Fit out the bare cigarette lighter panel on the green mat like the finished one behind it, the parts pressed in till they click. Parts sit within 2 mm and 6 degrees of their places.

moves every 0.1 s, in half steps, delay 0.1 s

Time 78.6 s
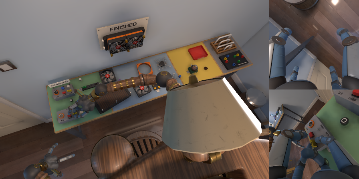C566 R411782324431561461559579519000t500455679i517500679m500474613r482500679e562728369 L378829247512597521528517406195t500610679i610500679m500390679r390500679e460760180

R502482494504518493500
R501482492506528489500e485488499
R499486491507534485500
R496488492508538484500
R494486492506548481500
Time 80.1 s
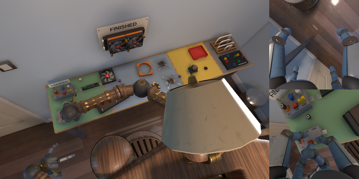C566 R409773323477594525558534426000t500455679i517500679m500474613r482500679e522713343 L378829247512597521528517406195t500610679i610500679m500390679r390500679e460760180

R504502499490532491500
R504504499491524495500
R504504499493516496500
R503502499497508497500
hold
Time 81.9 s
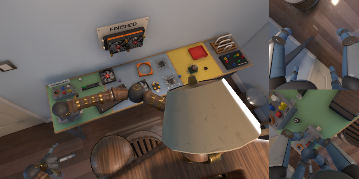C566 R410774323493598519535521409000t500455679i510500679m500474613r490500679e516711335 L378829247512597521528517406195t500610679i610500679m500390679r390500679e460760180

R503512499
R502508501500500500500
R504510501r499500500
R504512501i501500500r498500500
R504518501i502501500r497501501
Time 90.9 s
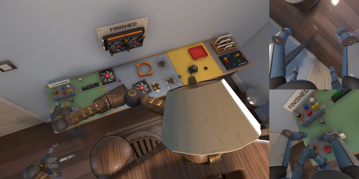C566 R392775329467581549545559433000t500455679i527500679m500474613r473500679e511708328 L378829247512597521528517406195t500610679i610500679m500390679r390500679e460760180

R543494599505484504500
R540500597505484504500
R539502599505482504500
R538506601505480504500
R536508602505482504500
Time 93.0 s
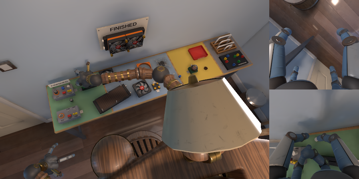C566 R411783395443572541559570459000t500467682i527500679m500474613r473500679e554715370 L378829247512597521528517406195t500610679i610500679m500390679r390500679e460760180

Rt500530487
Rt500527486
Rt500519488
hold
hold
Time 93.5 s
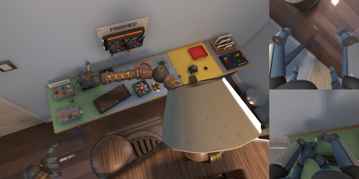C566 R411783395443572541559570459000t500509664i527500679m500474613r473500679e554715370 L378829247512597521528517406195t500610679i610500679m500390679r390500679e460760180

hold
Rt500503498
Rt500504496
R503500499
R497510501
R494520504500498500500
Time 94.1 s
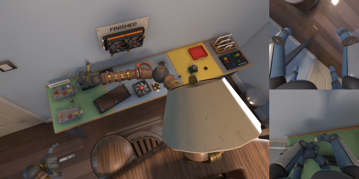C566 R411783395443572541559570459000t500513659i527500679m500476613r473500679e554715370 L378829247512597521528517406195t500610679i610500679m500390679r390500679e460760180

R494524504t500502499
R494522504
R495516503499500502500t500501500
R497510501t500501501
Rt500501500
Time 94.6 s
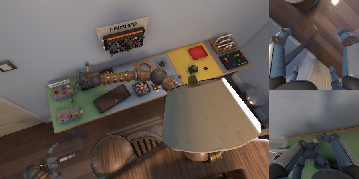C566 R409790397443572540559570459000t500512661i527500679m500476613r473500679e552718368 L378829247512597521528517406195t500610679i610500679m500390679r390500679e460760180

Rt500504496
Rt500505494
R503498499
R501500498
R497510501
R494520504
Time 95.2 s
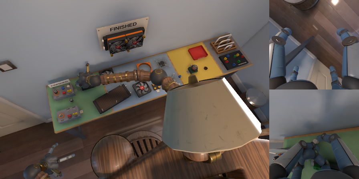C566 R408790397443572540559570459000t500514658i527500679m500476613r473500679e551718367 L378829247512597521528517406195t500610679i610500679m500390679r390500679e460760180

R494520504501502498500
R495514503
R500506500500500500500t500502499
Rt500501500
hold
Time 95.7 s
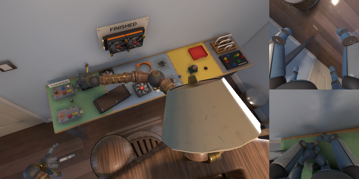C566 R407795398444572540559569459000t500514658i527500679m500476613r473500679e548720364 L378829247512597521528517406195t500610679i610500679m500390679r390500679e460760180

Rt500501500
Rt500501501i490500500r510500500
Rt500501500
Rt500504496
hold
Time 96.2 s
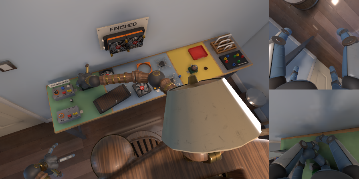C566 R407795398444572540559569459000t500511662i519500679m500476613r480500680e548720365 L378829247512597521528517406195t500610679i610500679m500390679r390500679e460760180

Rt500504495
Ri497500499r504501498
Ri496500498r505501497
Ri495501497r506501497
Rr506500497
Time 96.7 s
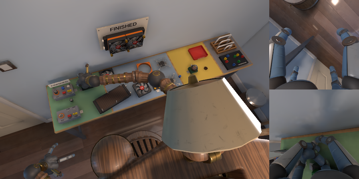C566 R407795398444572540559569459000t500514658i518500680m500476613r482500679e548720365 L378829247512597521528517406195t500610679i610500679m500390679r390500679e460760180

Ri494501496r507499497
hold
hold
R501476490
R502452480e501478511
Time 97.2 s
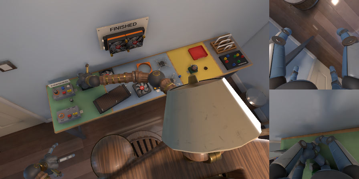C566 R407795398444572540559569459000t500514657i518501678m500476613r483500679e548720365 L378829247512597521528517406195t500610679i610500679m500390679r390500679e460760180

R503438459e502472513
R502436435500498500500e501474511
R502442418e496480505
R502450412500498500500e489482501
R502458406500498500500e487490496
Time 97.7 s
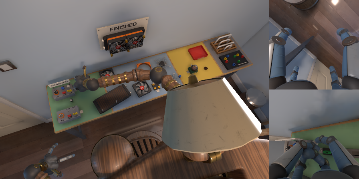C566 R407779382443572540559570459000t500513658i518501678m500476613r483500679e550714368 L378829247512597521528517406195t500610679i610500679m500390679r390500679e460760180

R503466402500496500500e482496490
R502474399e477496486
R502480399501498498500
R503488400501498498500
R503494402502498501500
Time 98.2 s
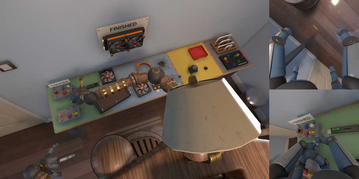C566 R407771355442572538560570461000t500514658i518501678m500476613r483500679e546712366 L378829247512597521528517406195t500610679i610500679m500390679r390500679e460761180

R502506412502498501500
R503514421500498500500
R503518440
R502520456
R502520473
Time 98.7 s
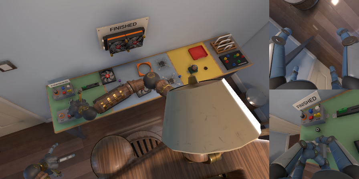C566 R407775335441571538561570462000t500514657i518501678m500476613r483500679e539716360 L378829247512597521528517406195t500610679i610500679m500390679r390500679e460761180

R503516484500498500500
R504508493
hold
hold
hold
hold
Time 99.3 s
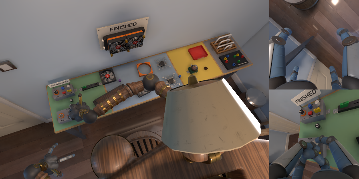C566 R407778332441571538561570463000t500513658i518501678m500476613r483500679e539718358 L378829247512597521528517406195t500610679i610500679m500390679r390500679e460761180

R500502500
R498506499501502498500
R499508497
R501508498
R503510497
R505510497
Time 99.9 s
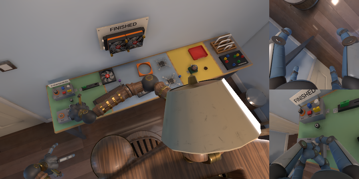C566 R406780332442572538561569462000t500514658i518501678m500476613r483499679e538719357 L378829247512597521528517406195t500610679i610500679m500390679r390500679e460761180

R503506499
hold
hold
hold
Rt500503497i511500500r489500500
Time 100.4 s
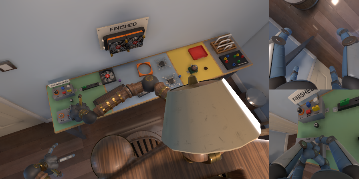C566 R407782332442572538561569462000t500513658i518501678m500476613r483500679e538720356 L378829247512597521528517406195t500610679i610500679m500390679r390500679e460761180

hold
Ri511500500r489500500
Ri508500501
Ri502499501r499500501
Rt500502499i499499501r501500500
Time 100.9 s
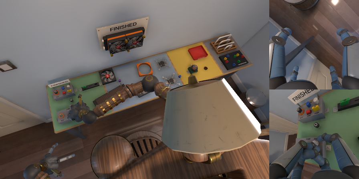C566 R407782332442572538561569462000t500514657i529501678m500476613r472500679e538720356 L378829247512597521528517406195t500610679i610500679m500390679r390500679e460761180

Ri497499500
Rt500501500
Rt500501500
Rt500501500i499500500
Rt500501500
Rt500501501
R504494499t500501500
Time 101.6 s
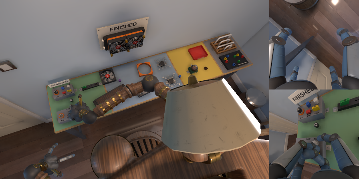C566 R407782332442572538561569462000t500513659i527500679m500476613r473500679e538720356 L378829247512597521528517406195t500610679i610500679m500390679r390500679e460761180

R508478501t500504496e500484506
R520462504
R549458516
R578464526
R595472531
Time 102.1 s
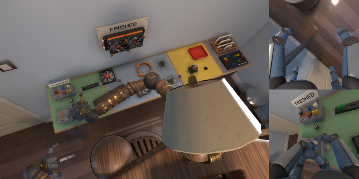C566 R412775333442572538561570463000t500513659i527500679m500476613r473500679e542717361 L378830247512597521528517406195t500610679i610500679m500390679r390500679e460760180

R601482533e581496554
R603492534t500502498
R603496534501498498500t500502499
R604498534
R604498536t500501500e598498536
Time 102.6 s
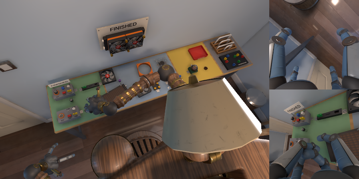C566 R439771343441571538561570463000t500514658i527500679m500476613r473500679e566717375 L378829247512597521528517406195t500610679i610500679m500390679r390500679e460760180

R604500536e597496530
R604502534t500501500e603496526
R604502534t500501501e608490523
R604502534498500499500t500501500e613490516
R604502534t500504496e617490509
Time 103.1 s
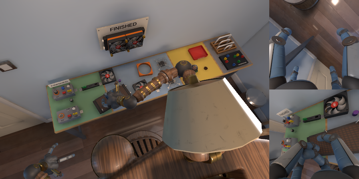C566 R467771353441571538561570464000t500512661i527500679m500476613r473500679e595716384 L378829247512597521528517406195t500610679i610500679m500390679r390500679e460760180

R603504534e616484505
R603504534501498498500t500504495e619480497
R603504534e623476490
R602502536e623470484
R603502534e623464477
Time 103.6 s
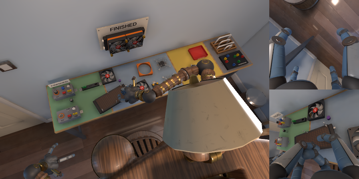C566 R495772362441572537562570464000t500514658i527500679m500476612r473500679e630712383 L378829247512597521528517406195t500610679i610500679m500390679r390500679e460760180

R603504534498500499500e624458469
R603504534t500502499e625458459
R602504536e617454452
R603502534500498500500t500501500e611442446
R603504534t500501500
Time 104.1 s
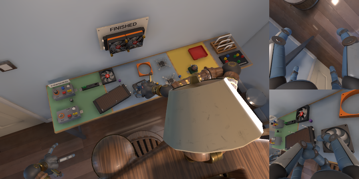C566 R523773372441572536562570464000t500514658i527500679m500476613r473500679e664702373 L378829247512597521528517406195t500610679i610500679m500390679r390500679e460760181

R604504536t500501501e612472417
R602504536t500501501e609502399
R602504536e598506393
R602504536t500504496e586492398
R602506536500498500500t500504494e565458418
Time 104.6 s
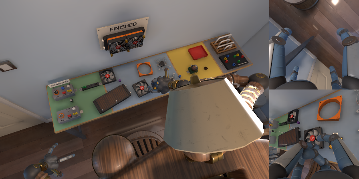C566 R552774382440572536562570464000t500511662i527500679m500476612r473500679e694696348 L378829247512597521528517406195t500610679i610500679m500390679r390500679e460760181

R600506535e546420444
R599506537t500503496
R600506535498500499500
R600508535
R599510537t500502499
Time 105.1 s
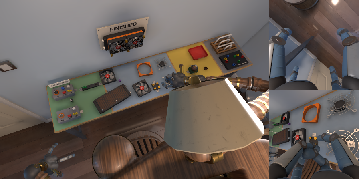C566 R580776393440572535562570465000t500514657i527500679m500476613r473500679e706676332 L378829247512597521528517406195t500610679i610500679m500390679r390500679e460760181

R597512538
R597514538500498500500t500501500
R594516540e459418535
R586520539t500501500e467452531
R573528533t500501500e476480528
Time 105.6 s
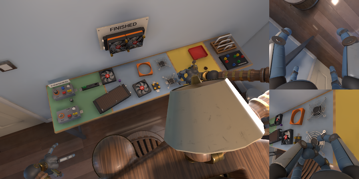C566 R607780404439571534562570465000t500514658i527500679m500476613r473500679e700650335 L378829247512597521528517406195t500610679i610500679m500390679r390500679e460760181

R552532528t500501501e486502523
R533534521e491518522
R515530513t500504496e497524516
R502520507e502522507
R497510501t500504495e501514504
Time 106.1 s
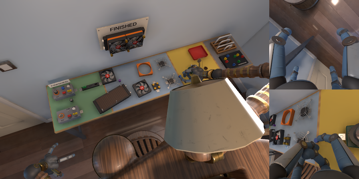C566 R620789411439571534562570465000t500512661i527500679m500476612r473500679e696651342 L379829247512597521528517406195t500610679i610500679m500390679r390500679e460760181

Re503506499
hold
hold
hold
Rt500502499
R498498499
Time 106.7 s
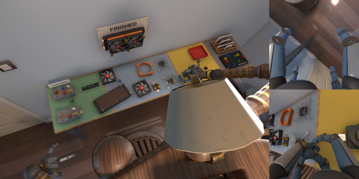C566 R620790412439572534563570465000t500514657i527500679m500476613r473500679e697653342 L378829247512597521528517406195t500610679i610500679m500390679r390500679e460760181

R496498499t500501500
Rt500501500
Rt500501501
Rt500501501
hold
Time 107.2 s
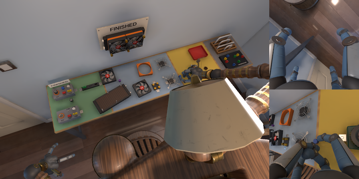C566 R619790412439572534563570465000t500513660i527500679m500476613r473500679e697653342 L378829247512597521528517406195t500610679i610500679m500390679r390500679e460760181

Rt500485512
Rt500482507
Rt500482507
Rt500482505
Rt500482504
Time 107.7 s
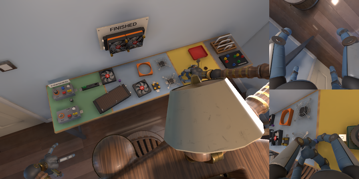C566 R619790412439572534563570465000t500493671i527500679m500475613r473500679e697653342 L378829247512597521528517406195t500610679i610500679m500390679r390500679e460760181

Rt500481503
Rt500476504
Rt500477505
hold
hold
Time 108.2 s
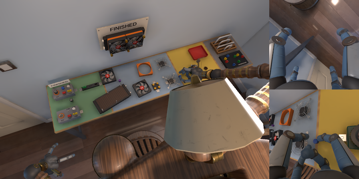C566 R619790412439572534563570465000t500459678i527500679m500474613r473500679e697653342 L378829247512597521528517406195t500610679i610500679m500390679r390500679e460760181

hold
hold
R496510501
R491522503
R492522504
R495516503
